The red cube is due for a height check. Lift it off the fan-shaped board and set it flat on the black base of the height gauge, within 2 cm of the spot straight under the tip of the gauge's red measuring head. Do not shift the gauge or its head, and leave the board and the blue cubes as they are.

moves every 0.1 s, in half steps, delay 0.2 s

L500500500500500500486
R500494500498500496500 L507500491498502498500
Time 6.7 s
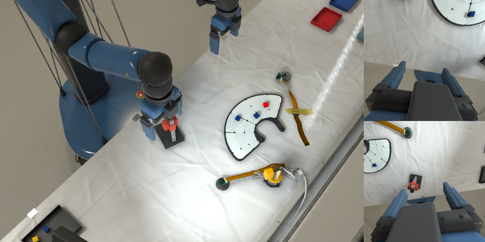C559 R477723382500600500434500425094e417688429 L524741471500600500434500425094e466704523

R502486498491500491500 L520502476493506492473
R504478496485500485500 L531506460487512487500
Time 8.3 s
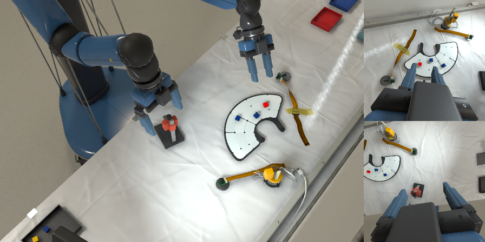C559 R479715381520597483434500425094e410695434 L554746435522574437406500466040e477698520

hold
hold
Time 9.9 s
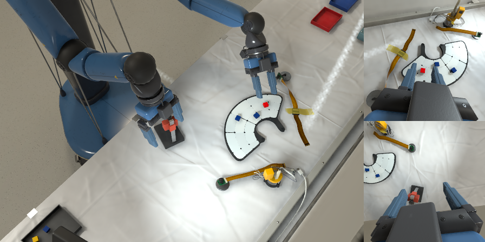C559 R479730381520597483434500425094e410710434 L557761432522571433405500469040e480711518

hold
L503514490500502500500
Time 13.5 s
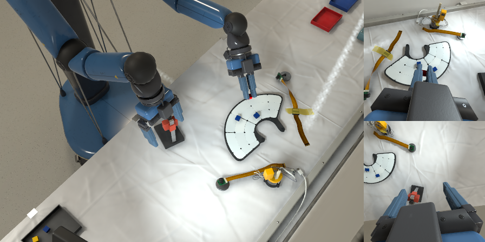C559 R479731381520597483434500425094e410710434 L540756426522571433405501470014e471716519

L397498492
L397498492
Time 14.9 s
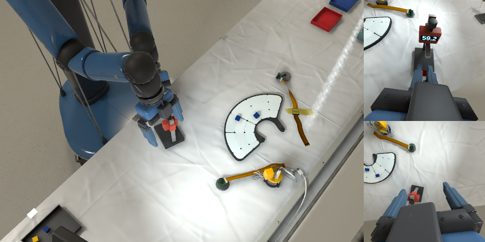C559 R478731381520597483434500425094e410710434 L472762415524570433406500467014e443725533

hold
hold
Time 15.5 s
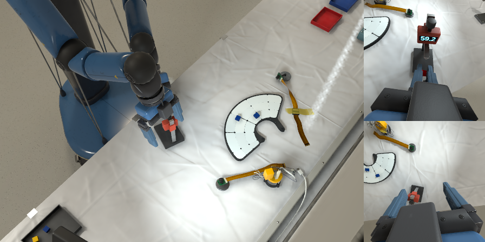C559 R479731381520597483434500425094e410710434 L472763414523570433406500467014e443725532

L512520469
L508518475
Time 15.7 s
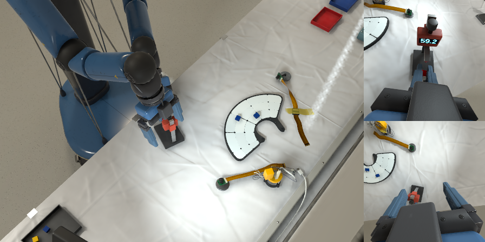C559 R479731381520597483434500425094e410710434 L474765411523570433406500467014e443724530

L505518484
L503514492
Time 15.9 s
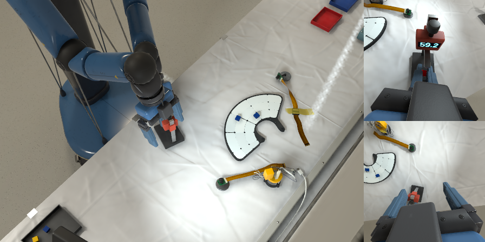C559 R479731381520597483434500425094e410710434 L475768407523571433406500467014e445723525

L502510498
hold
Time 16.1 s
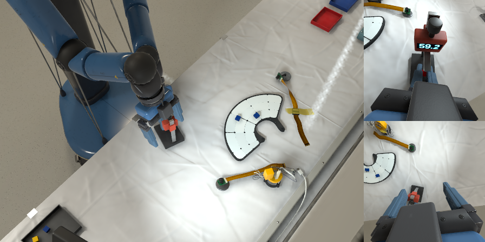C559 R479731381520597483434500425094e410710434 L475769406523571433406500467014e445723524

L500500500
L500500500
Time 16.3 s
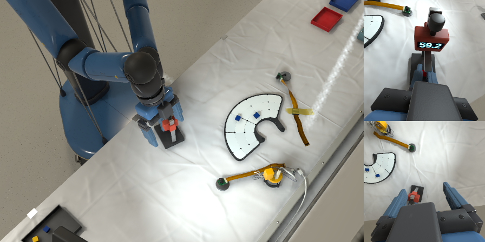C559 R479731381520597483434500425094e410710434 L476770406523570433406500467014e445723524

hold
L500500500500500500520
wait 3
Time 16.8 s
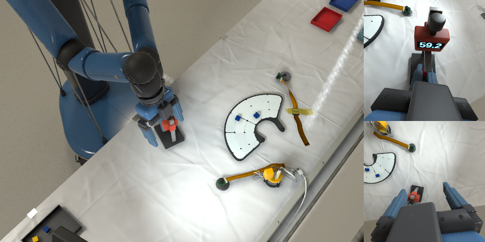C559 R479731381520597483434500425094e410710434 L476770406523570433406500467014e445723524

hold
hold
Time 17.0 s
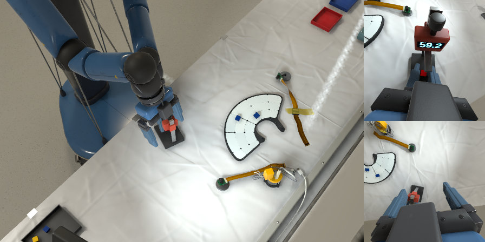C559 R479731381520597483434500425094e410710434 L476770406523570433406500467034e445723524

L500496502
L497488510
L492476523500500500540
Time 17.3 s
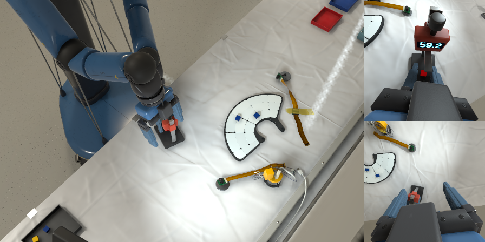C559 R479731381520597483434500425094e410710434 L476770406523570433406500467034e445723524

L483462543500500500540
L479450562500500500540
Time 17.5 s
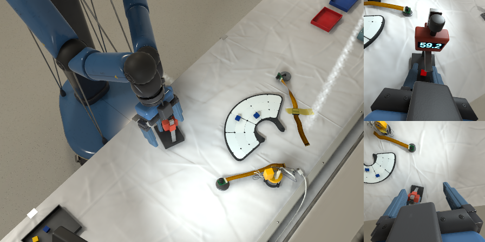C559 R479731381520597483434500425094e410710434 L475769407523571433406500467034e445723524

L477442572500500500540
L477442568500500500540
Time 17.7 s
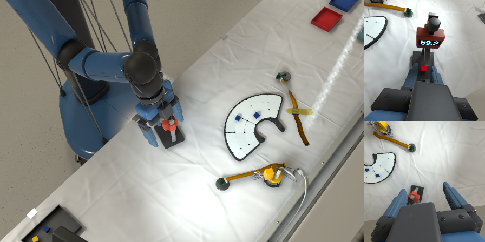C559 R479731381520597483434500425094e410710434 L474765411523571433406500467034e444724529

L482454551500500500540
L488468533500500500527
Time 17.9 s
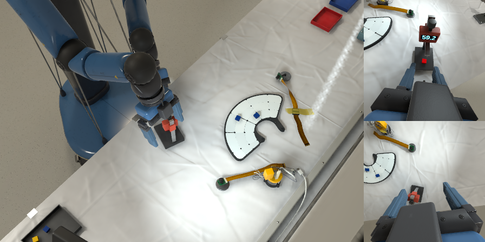C559 R479731381520597483434500425094e410710434 L470757421523570433406500467059e441726540

L495484516
hold
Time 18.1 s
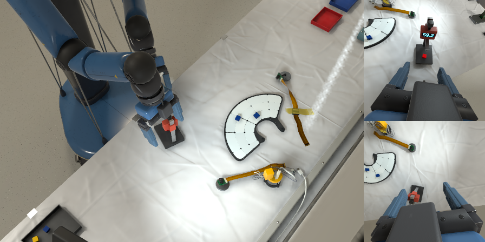C559 R478730381520597483434500425094e410710434 L469752426523570433406500467082e441726543

hold
hold
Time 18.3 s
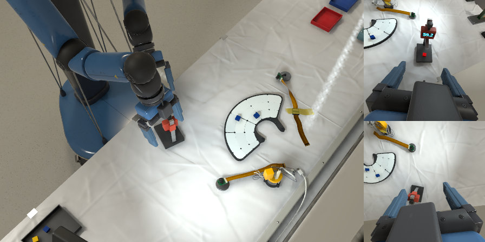C559 R479731381520597483434500425094e410710434 L468751427523570433406500467094e440726544

hold
hold
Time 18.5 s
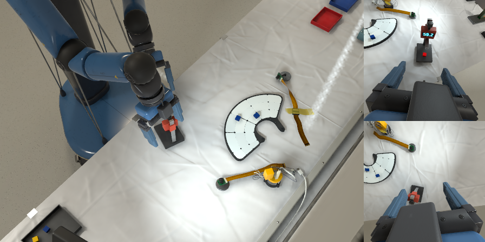C559 R479731381520597483434500425094e410710434 L468751427523571433406500467094e440726544

hold
hold
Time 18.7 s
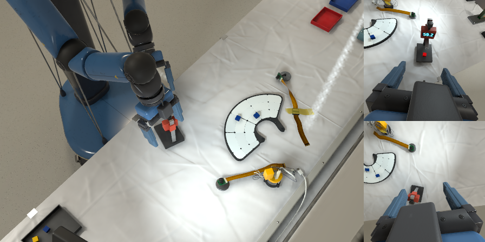C559 R479731381520597483434500425094e410710434 L468751427523570433406500467094e440726544

hold
hold
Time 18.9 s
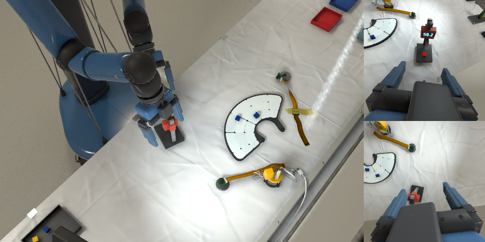C559 R479731381520597483434500425094e410710434 L468751427523570433406500467094e440726544

hold
hold
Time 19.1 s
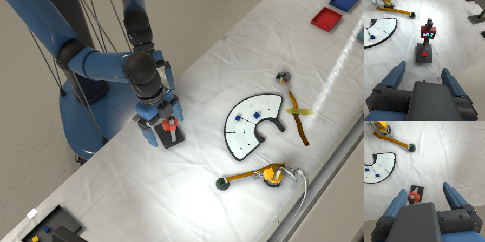C559 R479731381520597483434500425094e410710434 L468751427523571433406500467094e440726544

done
